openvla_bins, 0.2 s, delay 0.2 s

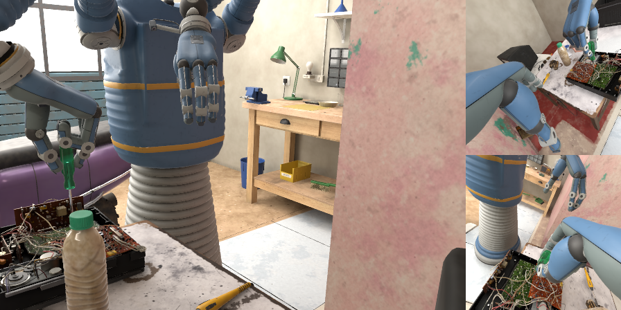R -359 13 836, -11 90 41, 78 -18 60, 6, tips 26 53 197, 30 99 199, 11 71 102, -18 61 94. L -118 -121 1049, -2 97 25, -20 -25 95, 154, tips 26 17 196, 37 -167 198, 7 -168 200, -22 -169 194. Camera 464, 2 -97 -25

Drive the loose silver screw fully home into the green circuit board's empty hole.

128 128 128 125 207 148 1 128 128 128 128 128 128 128 128 128 128 128 128 128 128 128 128 128 128 255 128 128 128 128 128 128 128 128 128 128 128 128
